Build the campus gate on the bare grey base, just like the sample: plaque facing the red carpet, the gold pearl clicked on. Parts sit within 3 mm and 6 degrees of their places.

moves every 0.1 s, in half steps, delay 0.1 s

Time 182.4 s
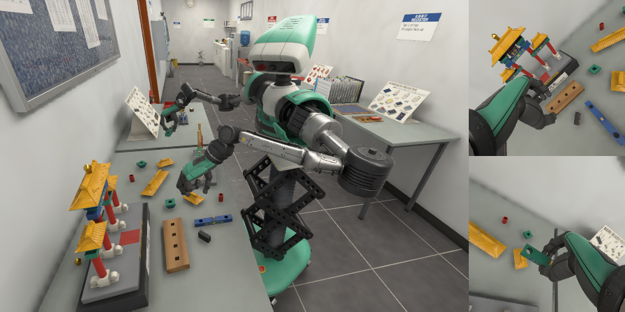C530 R425614517501600501400501501019t515530624i524563626m506563625r490542556l478542551e491598584 L475612391501600499599499511037t515479624i524428625m507427626r490459566l479461559e577568358

R580430469500464498500
R576436471500466498500
R565444475500472498500
R553454480498476498500e488480499
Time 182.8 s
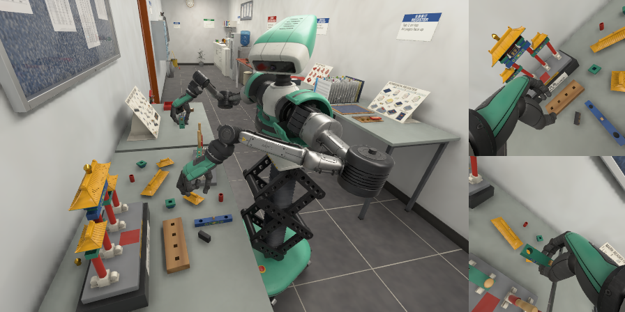C530 R442600511501600501403501477019t515530624i524563626m506563625r490542556l478542551e490594586 L475612391501600499599499511037t515479624i524428625m507427626r490459566l479461559e577568358

R534468486498484498500e490480501
hold
hold
hold
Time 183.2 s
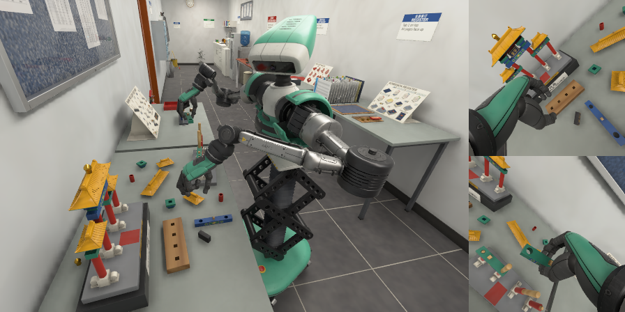C530 R449594508501600500406501466019t515530624i524563626m506563625r490542556l478542551e489591586 L475612391501600499599499511037t515479624i524428625m507427626r490459566l479461559e577568358

hold
hold
B500498494
B501494479
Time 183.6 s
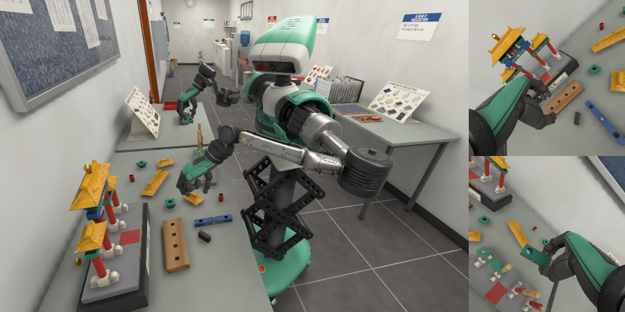C530 R449594508502600500406502466019t515530624i524563626m506563625r490542556l478542551e489591586 L475612391501600499599499511037t515479624i524428625m507427626r490459566l479461559e577568358

B502489460
B503485445
B503482437
B503483438
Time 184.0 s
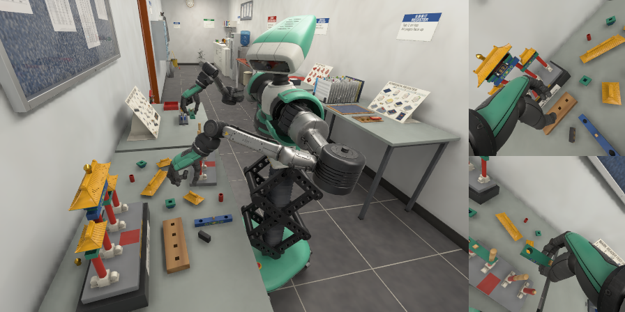C530 R451594525502600500403502477019t515530624i524563626m506563625r490542556l478542551e497591596 L462612407500600499600500499037t515479624i524428625m507427626r490459566l479461559e563568361

B503486447
B502490463
B501495482
hold
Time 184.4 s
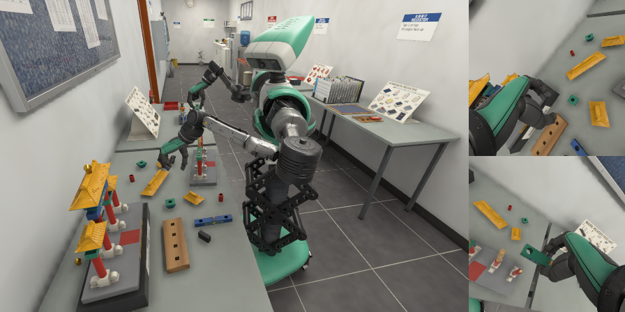C530 R455594545502600499400502490019t515530624i524563626m506563625r490542556l478542551e512591610 L451612426501600499599499486037t515479624i524428625m507427626r490459566l479461559e542568368

hold
hold
hold
hold
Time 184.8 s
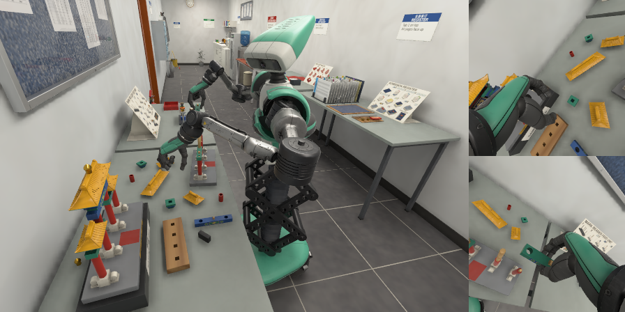C530 R455594545502600500400502490019t515530624i524563626m506563625r490542556l478542551e513591610 L450612426500600499599499486037t515479624i524428625m507427626r490459566l479461559e541568368

R509508479e491500495
R516518454e483494492
R519526444e478498485
R516528452498500500500
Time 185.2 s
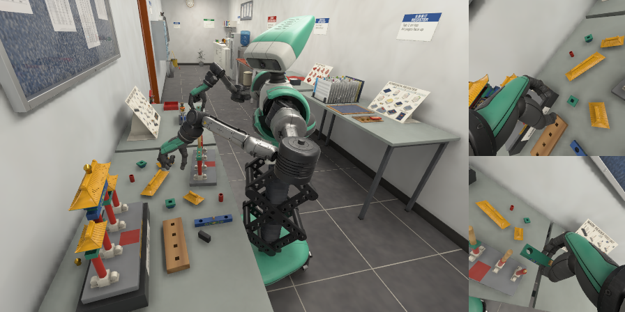C530 R457596539501600500400501490019t515530624i524563626m506563625r490542556l478542551e511591610 L450611426500600499599499486037t515479624i524428625m507427626r490459566l479461559e541568368

R512530469
R506528485
hold
R502506500
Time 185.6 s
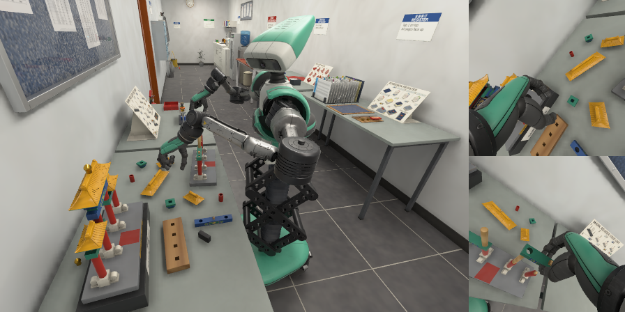C530 R458602533502600499400502490019t515530624i524563626m506563625r490542556l478542551e509593607 L450612426500600499599499486037t515479624i524428625m507427626r490459566l479461559e541568368

R500500500
hold
hold
R500504500
R500508498500500498500
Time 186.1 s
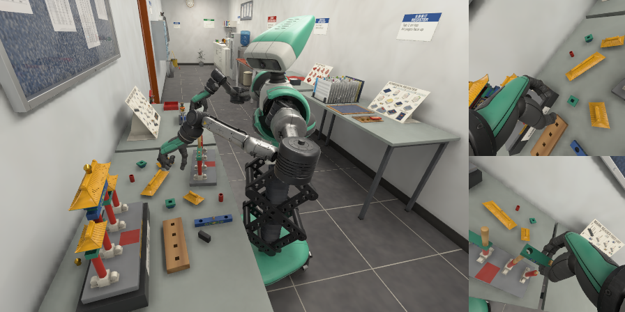C530 R458602533502600499400502490019t515530624i524563626m506563625r490542556l478542551e509593607 L450612426500600499599499486037t515479624i524428625m507427626r490459566l479461559e541568368

R500510498
R498510500
R500510500
R500510500
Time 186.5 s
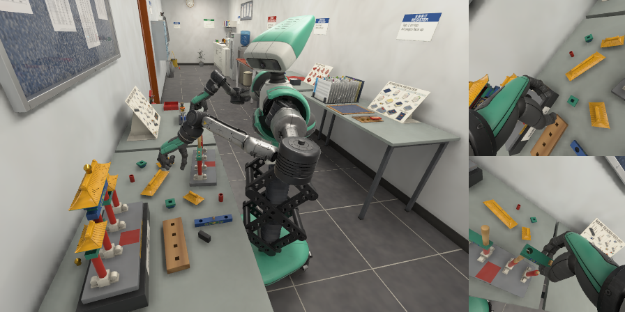C530 R458604533503600499400503490019t515530624i524563626m506563625r490542556l478542551e510594607 L450612426500600499599499486037t515479624i524428625m507427626r490459566l479461559e541568368

hold
hold
R500500500
hold
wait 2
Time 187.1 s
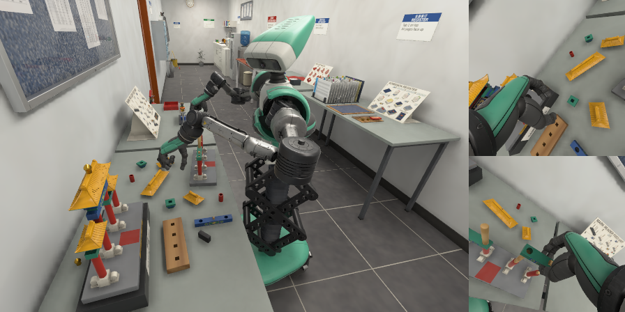C530 R458606533503600499400502490019t515530624i524563626m506563625r490542556l478542551e510594607 L450612426500600499599499486037t515479624i524428625m507427626r490459566l479461559e541568368

R502518500502500500500
R504538500
R502548500
R500548502
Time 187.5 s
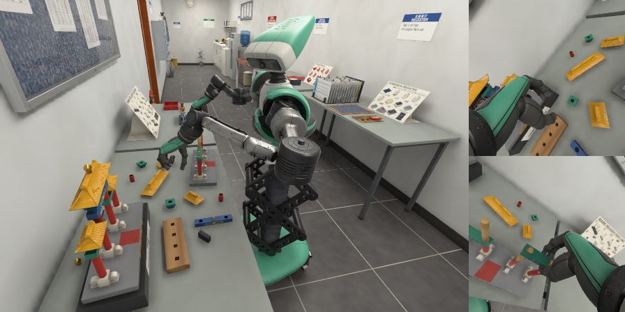C530 R459609533503600500400503490019t515530624i524563626m506563625r490542556l478542551e512595608 L450612426500600499599499486037t515479624i524428625m507427626r490459566l479461559e541568368

R500548502
R502546500
R502542500
R500536500t503520494i499490497r500501500
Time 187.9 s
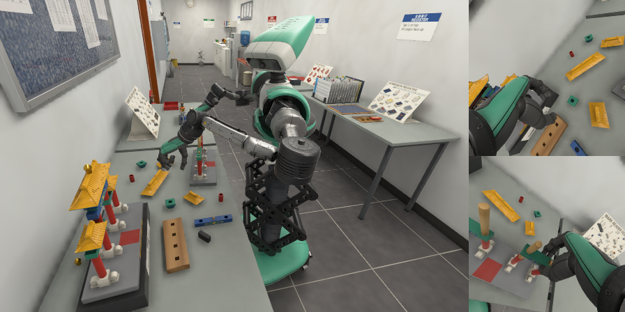C530 R459620533503600500400503490019t515530624i524563626m506563625r490542556l478542551e516598609 L450612426500600499599499486037t515479624i524428625m507427626r490459566l479461559e541568368

R500526500
R500516500
R500508500
hold
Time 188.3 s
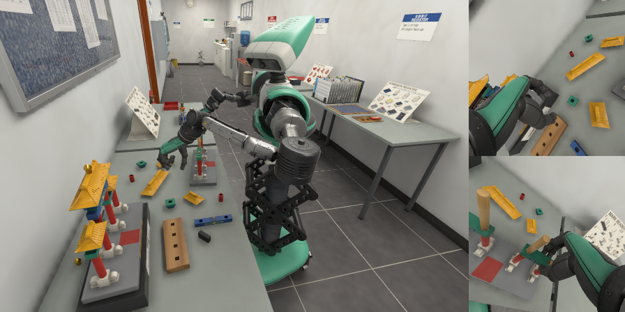C530 R459625533503600500400503490019t516530624i524563626m506563625r490543556l478542551e519599610 L450612426500600499599499486037t515479624i524428625m507427626r490459566l479461559e541568368

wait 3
R500500500500500498500
R498504500
R498508500
R500510500
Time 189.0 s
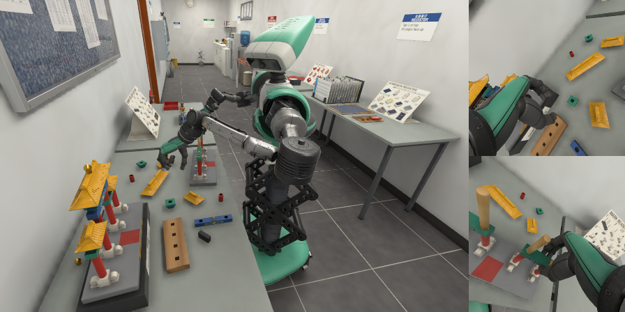C530 R459626533503600500401503491019t516530624i524563626m506563625r490543556l478542551e519599610 L451612426500600499599499486037t515479624i524428625m507427626r490459566l479461559e541568368

R502510500
R502510500
R500510500
R500510500
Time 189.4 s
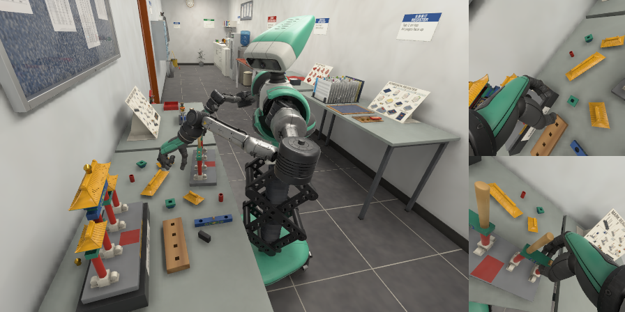C530 R459628533503600500401503491019t516530624i524563626m506563625r490543556l478542551e520600610 L451612426500600499599499486037t515479624i524428625m507427626r490459566l479461559e541568368

R500510500
R500508500
R500504500
hold
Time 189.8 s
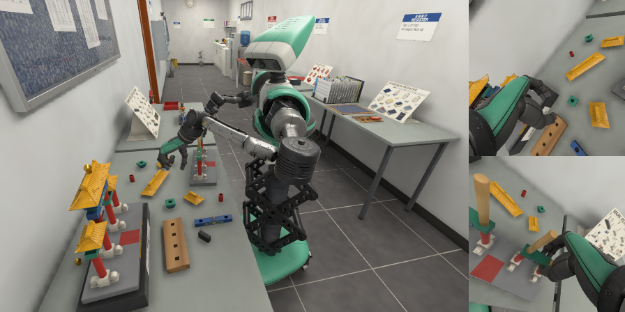C530 R459630533503600500401503490019t516529625i524563626m506563625r490543556l478542551e520600610 L450612426500600499599499486037t515479624i524428625m507427626r490459566l479461559e541568368

hold
Rt501510497i499495499m499495498
Rt501500500i500499500m500499500
Rt500499500i500501500m500501500
Rt500499500i500502500m500502500
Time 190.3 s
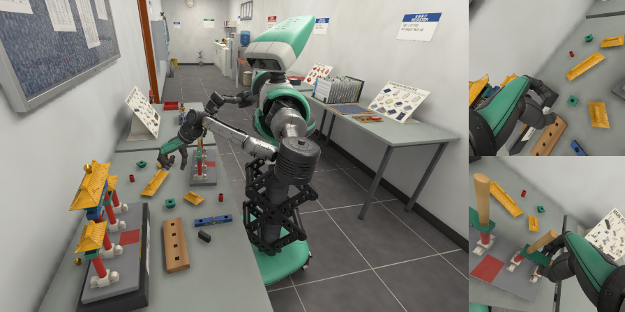C530 R459630533503600500401503490020t516528625i524564626m506563625r490543556l478542551e520600610 L451612426500600499599499486037t515479624i524428625m507427626r490459566l479461559e541568368

Rt500499500i500503500m500503500
Rt500498500i500503500m500503500
Rt500497500i500504500m500503500r500498503l501498502
Rt500498500r500497504l501497503
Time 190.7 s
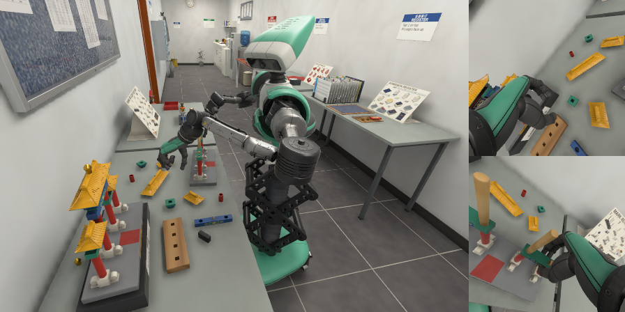C530 R459630533503600500401503490026t516526625i524567626m506567626r490543556l478542551e520600610 L451612426500600499599499486037t515479624i524428625m507427626r490459566l479461559e541568368

Rr500498506l500498505
hold
R500484500t500496500i500503500m500504500l500500502
R500458500r500500502l501500502
